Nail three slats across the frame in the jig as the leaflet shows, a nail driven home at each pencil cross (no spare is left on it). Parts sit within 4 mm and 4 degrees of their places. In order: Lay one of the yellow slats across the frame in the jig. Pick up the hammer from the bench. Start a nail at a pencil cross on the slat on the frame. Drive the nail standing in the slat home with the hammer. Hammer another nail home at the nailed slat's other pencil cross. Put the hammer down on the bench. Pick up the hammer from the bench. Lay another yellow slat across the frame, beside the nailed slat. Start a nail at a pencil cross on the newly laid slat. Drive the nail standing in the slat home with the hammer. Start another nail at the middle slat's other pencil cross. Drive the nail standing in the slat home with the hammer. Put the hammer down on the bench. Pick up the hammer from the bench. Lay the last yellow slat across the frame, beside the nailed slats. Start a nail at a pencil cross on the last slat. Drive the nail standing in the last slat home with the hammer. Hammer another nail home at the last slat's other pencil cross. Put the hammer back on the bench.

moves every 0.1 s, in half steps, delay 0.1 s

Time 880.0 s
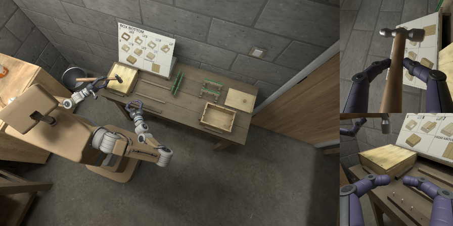C572 R429813376468518593594499533018t500483630i500517631e484772276 L386790409584481551521598502015t500518646i500486646e273804379

R539528474506522501500t500501500i500499500 L538468568503492495500
R526546485504514501500t500504498i500493497 L541478571501492494500
R511558496t500499501i500501501 L543482573501492494500e558484526
R501564504t500500501i500502501e479546518 L541482571503492495500e560480524
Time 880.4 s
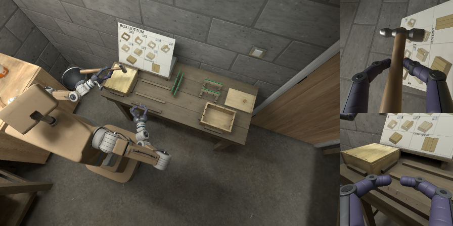C572 R439819370483514598599500517012t500484629i500513629e482776272 L395783424581478555524597504015t500518646i500486646e283802385

R496564509 L542482569503492495500
R494560509500500500500 L538484566501492494500
R495536505 L522488540
hold
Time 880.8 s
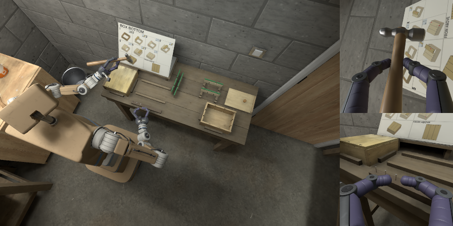C572 R439834372484513598599500517014t500484630i500515630e477786275 L405780440576474559527596508015t500518646i500486646e296798389

L496496499
R498496498
hold
hold
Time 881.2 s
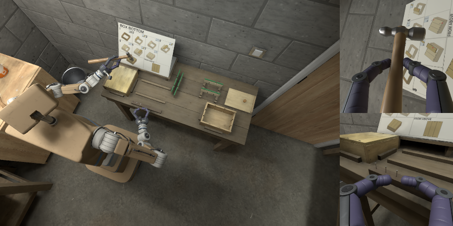C572 R439835372484514598599500516014t500484630i500515630e476786275 L406779441576474559527596508015t500518646i500486646e298797389

R497504512
R495510521
R492510525
R495508521
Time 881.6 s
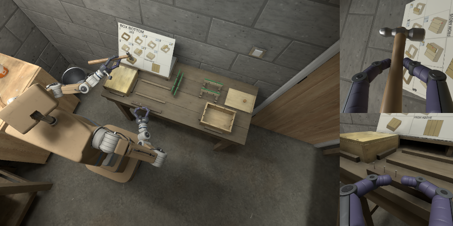C572 R439837375484514598599500516014t500484630i500515630e475788277 L406779441576474560527596508015t500518646i500486646e298797389

R496504519
R496502518
R494502515
R494500515
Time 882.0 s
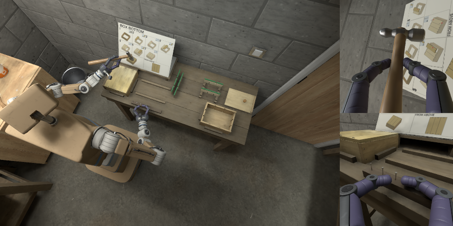C572 R438838379484514598599500516014t500484630i500515630e474791279 L406779441576474560527596508015t500518646i500486646e298797389

hold
hold
hold
Rt500505500i500495500
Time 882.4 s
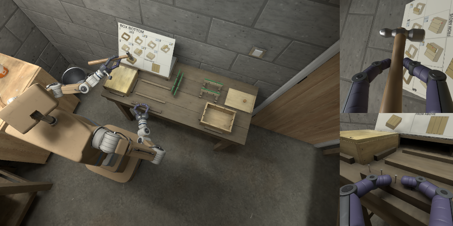C572 R438839382484514598599500516014t500484630i500515630e473792281 L406779441576474560527596508015t500518646i500486646e298797389

R498498500
Rt500505500
Rt500504500i500495500
Rt500503500i500495500
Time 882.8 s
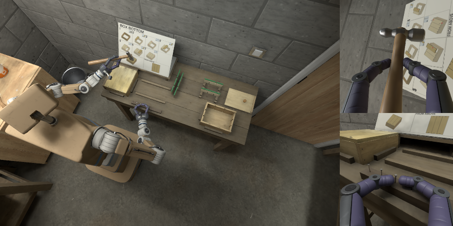C572 R438839382484514598599500516004t500490630i500510630e473792281 L406779441576474560527596508015t500518646i500486646e298797389

Rt500503500i500495500
Rt500504500i500496500
Rt500501499i500498499
Rt500503498i500495497
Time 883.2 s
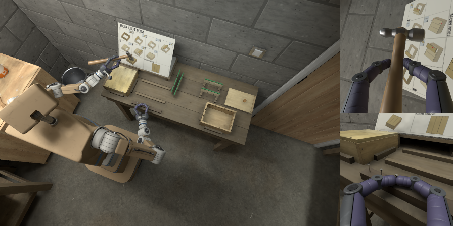C572 R438839382484514598599500516000t500493630i500506631e473792281 L406779441576474560527596508015t500518646i500486646e298797389

hold
Rt500503498i500495497
R496494499t500503498i500494497
R496482499
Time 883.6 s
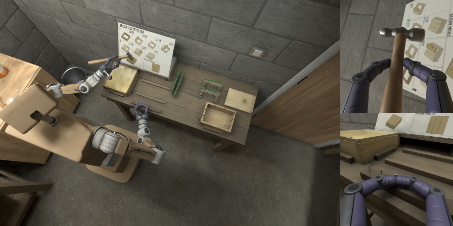C572 R438839382484514598599500516000t500493629i500505630e473792281 L406779441576474560527596508015t500518646i500486646e298797389

R498470500i500495497
R496458507
R491446521
R487436540
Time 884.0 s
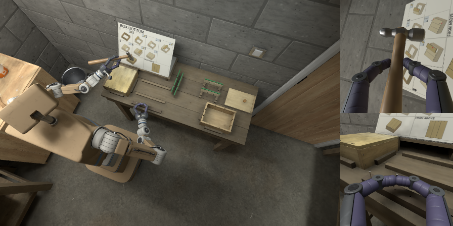C572 R438834382484514598599500516000t500493629i500505630e475789280 L406779441576474560527596508015t500518646i500486646e298797389

R483430556e514488536
R480438567502496500500e511492550
R478452577504490501500
R477474581504484501500
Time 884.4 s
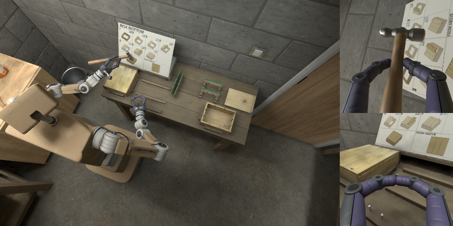C572 R435820394483513598599500517000t500493629i500505630e478787287 L406779441576474560527596508015t500518646i500486646e298797389

R476490585504480501500
R478498587505480503500
R478500585503480503500
R478500585504480501500
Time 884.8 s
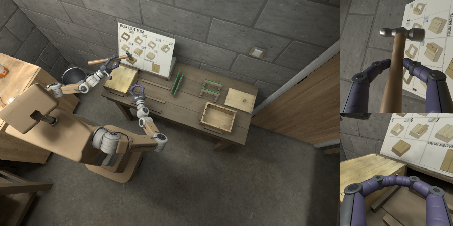C572 R430818413470509595595501530000t500493629i500505630e476789301 L406779441576474560527596508015t500518646i500486646e298797389

R476500585504480501500
R476498587504480501500
R478498587504480501500
R478500585504480501500
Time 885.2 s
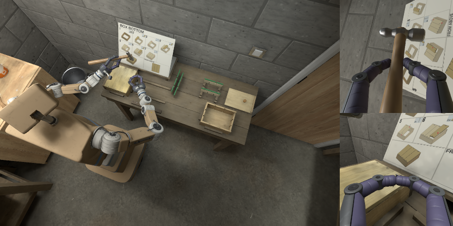C572 R425818432456505590590500544000t500493629i500505630e468790319 L406779441576474560527596508015t500518646i500486646e298797389

R480498579504482501500
R487498548502490500500
R494498515 Lt500471485i500536478
hold
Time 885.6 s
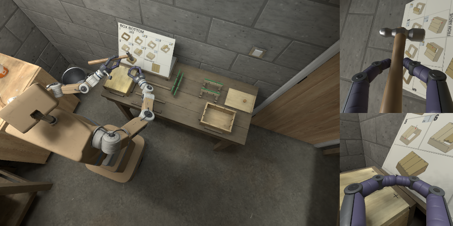C572 R421818448444502583583500556000t500493629i500505630e455788337 L405779442576474560527596508015t500518646i500486646e298797389

hold
hold
hold
R500506498
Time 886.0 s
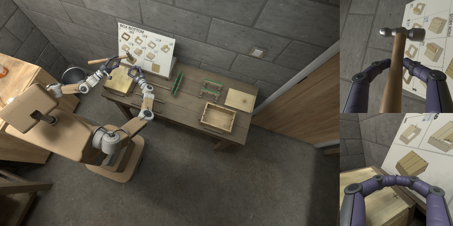C572 R421818448445502583583500555000t500493629i500505630e454788337 L406779441576474560527596508015t500518645i500486646e297797389

R502516498
R502518500
R500514500
R498510498
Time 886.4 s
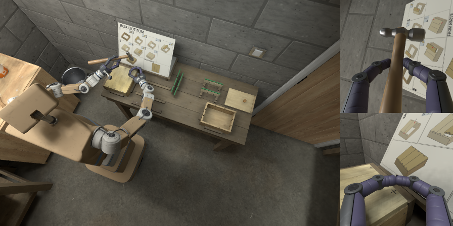C572 R421822449445502583583500555000t500493629i500505630e451789339 L406779441576474560527596508015t500518645i500486646e297797389

R498504498
R497500495
R495500495
R495500495
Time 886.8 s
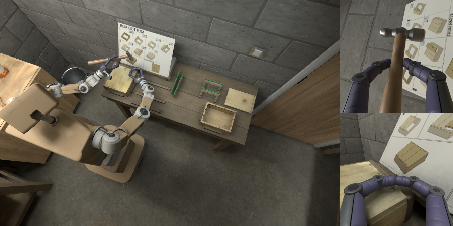C572 R422824449445502583583500555000t500493629i500505630e448789340 L405779441576474560527596508015t500518645i500486646e298797389

R495500493
R495498493
R495500493
R495500495
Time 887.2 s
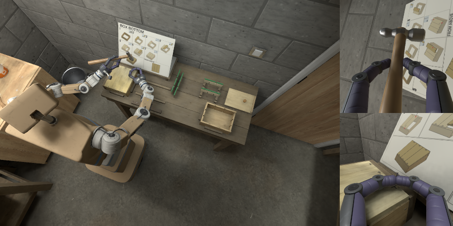C572 R421824449445502584584500555000t500493629i500505630e448789340 L405779441576474560527596508015t500518645i500486646e298797389

R495500495
hold
hold
hold
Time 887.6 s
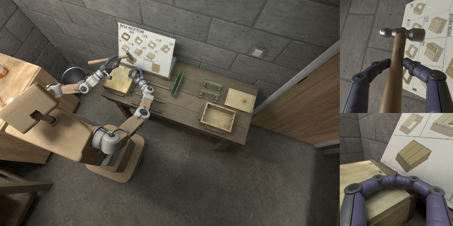C572 R421825449445502584584500555000t500493630i500505630e448790340 L405779441576474560527596508015t500518645i500486646e298797389

L498494500
R495498493 L496494501502498500500
hold
L498494498500500498500
hold
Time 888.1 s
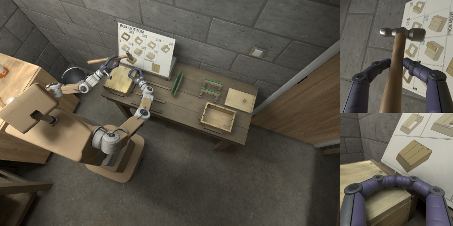C572 R420825448445502584584500555000t500493630i500505630e448790340 L405779442576474560526596509015t500518645i500486646e297797389

hold
hold
hold
L498494498
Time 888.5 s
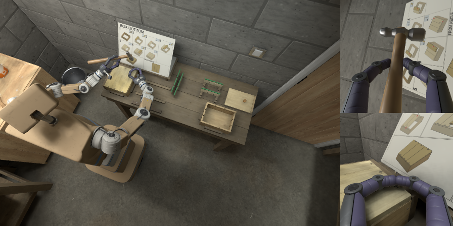C572 R420825448445502584584500555000t500493630i500505630e448790340 L405779442576474560527596508015t500518645i500486646e298797389

hold
hold
L490630510491500547500e473496508
L481724520486500579500e464494512
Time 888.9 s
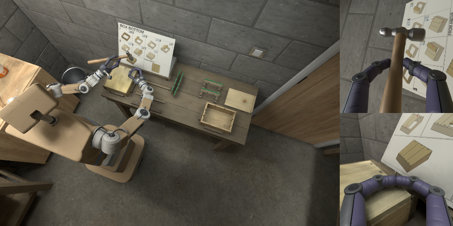C572 R420825448445502584584500555000t500493630i500505630e448790340 L405779442576474560527596508015t500518645i500486646e298797389

L488554508498500518500
L510328484511500441500i500538476
L511320478510500441500
R499498496 L501424488504500474500t500474487i500540474
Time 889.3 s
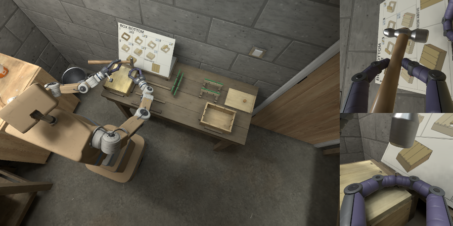C572 R420825448445502584584500555000t500493629i500505630e448790339 L405788443578483560516598507015t500515644i500483647e296797389

hold
hold
hold
hold
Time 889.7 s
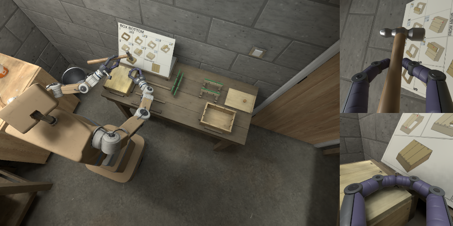C572 R420825448445502583584500555000t500493629i500505630e448790340 L405779441576474560527596508015t500516645i500484646e297798389

L497500495510500494500
L496504491514500491500
L497504493510498494500
L498496498505498497500
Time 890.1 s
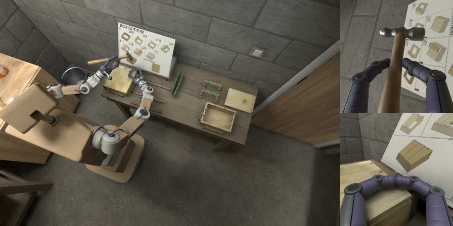C572 R420825448445502583584500555000t500493629i500505630e448790340 L405780441575468558530595513015t500516645i500484646e298799387

hold
hold
hold
hold
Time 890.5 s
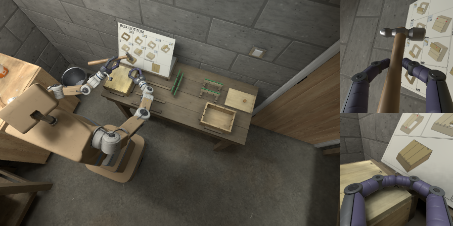C572 R420825448445502583584500555000t500493629i500505630e448790340 L405780440574467558530594516015t500516645i500484646e299799387

hold
L498496500
hold
hold
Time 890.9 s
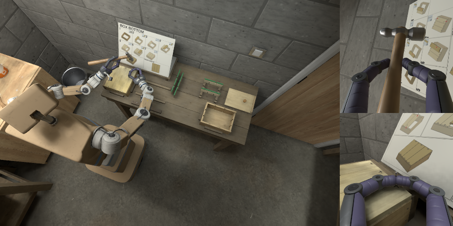C572 R420825448445502583584500555000t500493629i500505630e448790340 L405780441574467558530594516015t500516645i500484646e299799387

hold
L489630514489500547500e466494513
L478722524482500578500e455492518
L486554507496500518500i500537477e487496505
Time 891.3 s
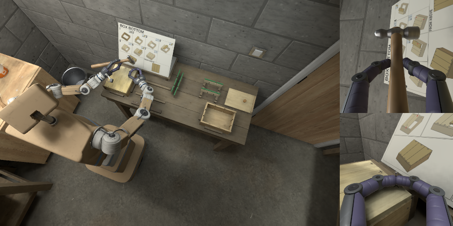C572 R420825448445502583584500555000t500493629i500505630e448790340 L404799443580487559508599511015t500518646i500486645e296799388

L513326480511500441500e536498496
L516324477511500441500e542496495
R499498496 L503428488506500475500e521498497
Le507502495
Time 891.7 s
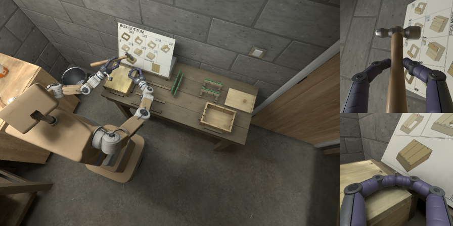C572 R420825448445502583583500555000t500493629i500505630e448790340 L405780441575467558530594515015t500517646i500486645e298798388

hold
hold
hold
hold
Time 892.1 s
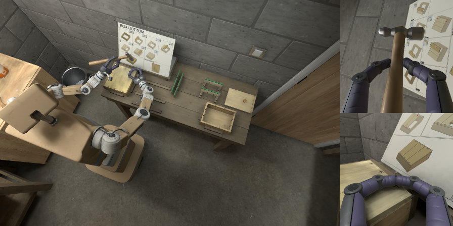C572 R420825448445502583584500555000t500493629i500505630e448790340 L405780441574467558530594515015t500517646i500485646e299798388

hold
L498492502495500503500
L497490503490500506500
L496492501493500505500
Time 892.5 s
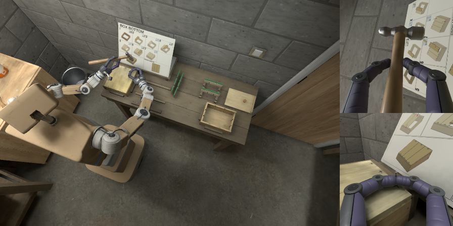C572 R420825448445502583584500555000t500493629i500505630e448790340 L405780441575470559528595513015t500517646i500485646e298798388

hold
hold
hold
L491632514493500548500
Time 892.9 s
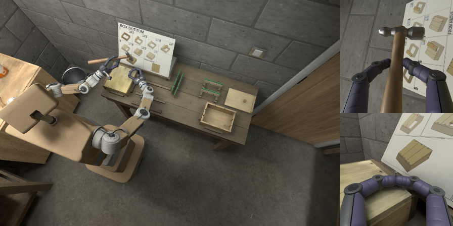C572 R420825448445502583584500555000t500493629i500505630e448790340 L405779441576472559527596510015t500517646i500485646e297797389

L482724525488500579500e467496511
L489548504496500516500e491496504
L511322480508500440500e530498497
L512320476510500441500e536498496
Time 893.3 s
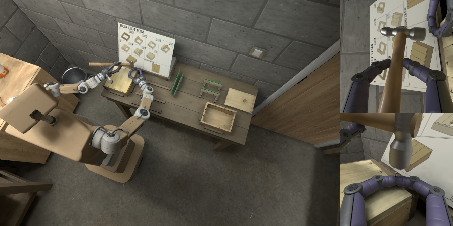C572 R420825448445502584584500555000t500493629i500505630e448790340 L404788442578481560517598509016t500517645i500484647e295797390

L501432488503498476500
hold
hold
hold
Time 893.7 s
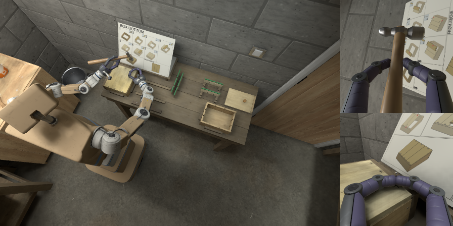C572 R420825448445502583584500555000t500493629i500505630e448790340 L404779441575473560526596510015t500517646i500485646e297797389

hold
hold
hold
L498494500
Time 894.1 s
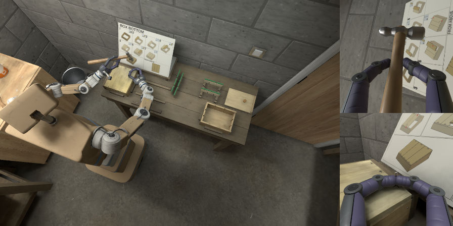C572 R420825448445502583584500555000t500493629i500505630e448790340 L405780441575473560526596510015t500517646i500485646e297797389

hold
hold
hold
Rt500501499i500497498
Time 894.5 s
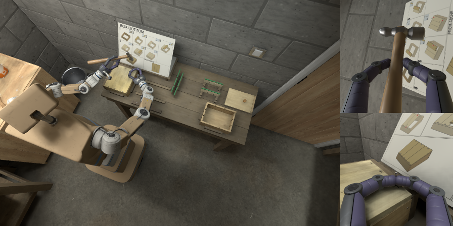C572 R420825448445502583584500555000t500493629i500505630e448790340 L405779441575473560526596510015t500517646i500485646e297797389

Rt500501500i500499500
Rt500498500i500502500
Rt500495500i500505500
Rt500490501i500510500
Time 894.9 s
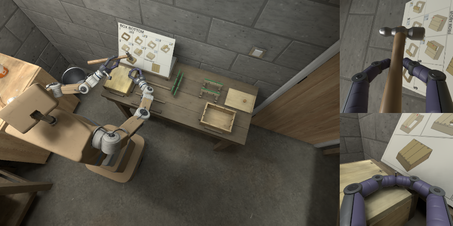C572 R420825448445502584584500555000t500492630i500506630e448790340 L405779441575473560526596510015t500517646i500485646e297797389

R497492497t500492500i500509500
R497492495t500496500
hold
hold
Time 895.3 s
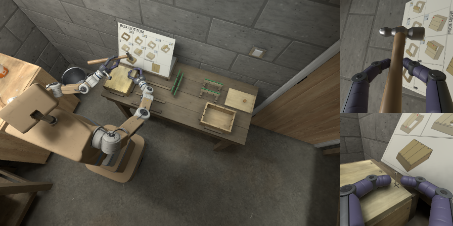C572 R420825448445502584584500555015t500484630i500515630e448790340 L405779441575473560526596510015t500517646i500485646e297797389

hold
hold
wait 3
R497492493
hold
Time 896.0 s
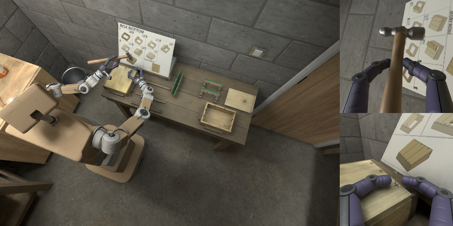C572 R420825448445502583584500555015t500484630i500515630e448790340 L405779441575473560526596510015t500517646i500485646e297797389

hold
hold
R506494483
R515490471
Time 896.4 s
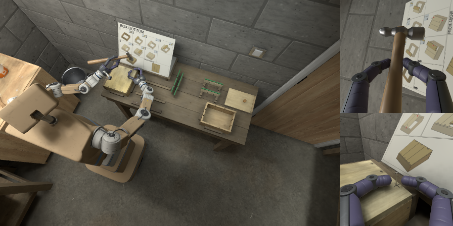C572 R420825448445502583583500555015t500484630i500515630e449790339 L405779441575473560526596510015t500517646i500485646e297797389

R526478457493502494500
R533464446484502490500
R539450437476504486500
R539444437475504484500
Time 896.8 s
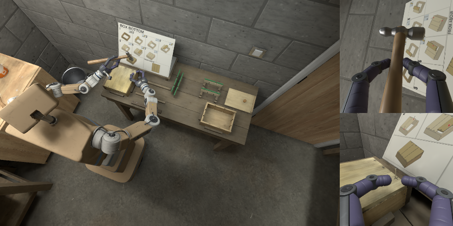C572 R427820438447512584585500553015t500484630i500515630e464788328 L405779441575473560526596510015t500517646i500485646e297797389

R522460458482502488500
R506484485
L498496500500500498500
L498496500
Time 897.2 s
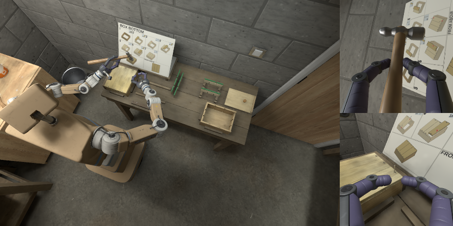C572 R432815431450524583586500551015t500484630i500515630e476779319 L405779441575473560526596510015t500517646i500485646e297797389

hold
hold
hold
R496498499
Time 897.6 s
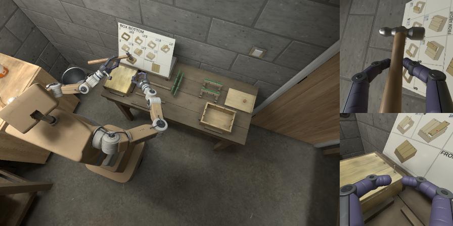C572 R432814431450524583586500552015t500484630i500515630e476779319 L405780441575473560526596510015t500517646i500485646e297797389

R496498501
hold
hold
hold
L467510529496502499500
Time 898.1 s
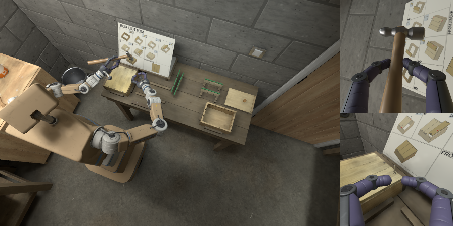C572 R432815431450524583586500552015t500484630i500515630e476779319 L405780441575473560526596510015t500517646i500485646e297797389

L442524555494504501500
L451516544
L482500514
L498494500498500498500
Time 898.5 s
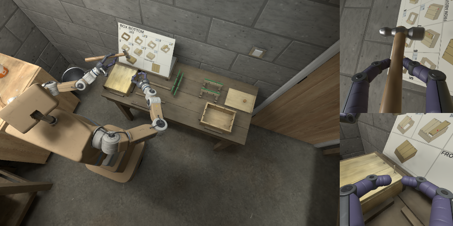C572 R431815432450524583586500552015t500484630i500515630e476779319 L397784449577476559525596507015t500517646i500485646e290796391

hold
L498494498500500498500
hold
hold
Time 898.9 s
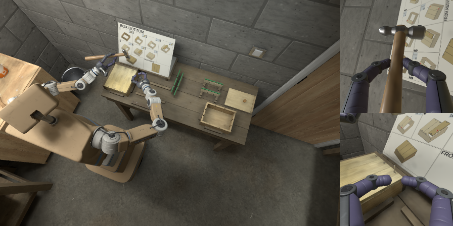C572 R432815431450524583586500552015t500484630i500515630e476779319 L397784449577476559526596506015t500517646i500485646e290796391

L499516494499500504500
L517624471495500530500e510516482
L527698455493500550500e524526468
L503540486498500510500e506506493
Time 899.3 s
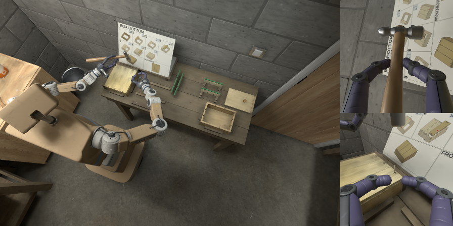C572 R432815431450524583586500552015t500484630i500515630e476779319 L400802446580489560511599504015t500517646i500485646e292799387

L476334532505500460500e487474528
L474328535507500459500e489472530
L488448508503500486500
L513616472496500528500
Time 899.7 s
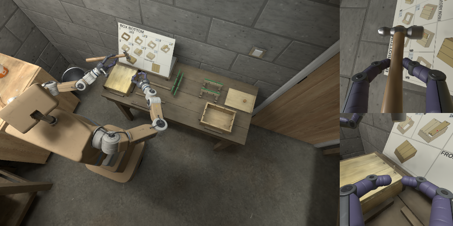C572 R432814432450524583586500552015t500484630i500515630e476779319 L397785449577477559525597506015t500517645i500486646e290796392

L527696453493500548500
L505544487500500510500e508506494
L476336532507500461500e488468534
L473326537505500458500
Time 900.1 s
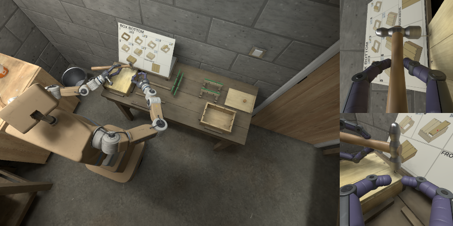C572 R432815431450524583586500552015t500484630i500515630e476779319 L400806444580491560508600504015t500518646i500486645e292800387

L488452508501500488500
L514618473496500528500
L527696453493500548500
L503540486500500510500e505504495
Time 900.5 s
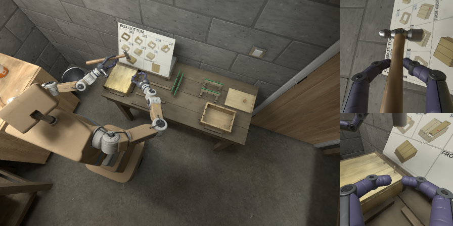C572 R431815431450524583586500552015t500484630i500515630e476779319 L400802446579489560511599504015t500518646i500486646e292800387

L476336532507500461500e486470534
L474328535505500458500t500471485i500536478
L490454506501500488500
L514616473496500528500
